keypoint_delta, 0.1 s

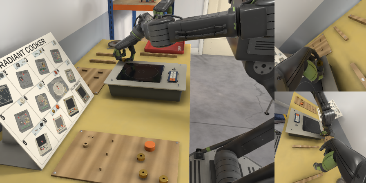R 135 307 1286, 0 100 0, -68 0 -73, 32, tips 15 14 125, 15 79 126, 6 44 75, -10 40 67, -22 39 60. L -66 440 1119, -3 100 -4, 100 3 -9, 9, tips 17 -30 107, 19 -63 108, 6 -45 63, -10 -43 56, -22 -42 51. Base. Camera 506, 0 47 88, 100 0 0

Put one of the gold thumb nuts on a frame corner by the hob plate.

R500500500496500497503500503t501500500m500500500r500500500l500500500 L500501500508500499492499501t499507499i499493499m500501503r500501502l500501501 B500500500
